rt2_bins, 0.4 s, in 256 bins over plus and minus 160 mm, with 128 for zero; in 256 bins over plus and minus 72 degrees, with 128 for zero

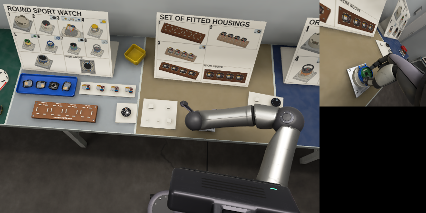R 440 -90 47, 9 4 -100, 37 -93 0, 16, tips 12 20 104, 12 59 105, 5 38 53, -9 36 47. Base. Camera 65 110 1165, 36 0 -93, -3 -100 -1

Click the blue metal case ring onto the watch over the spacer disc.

0 129 127 128 128 128 128 252 128 128 128 128 128 128 128 128 128 128 128 128 128 128 128
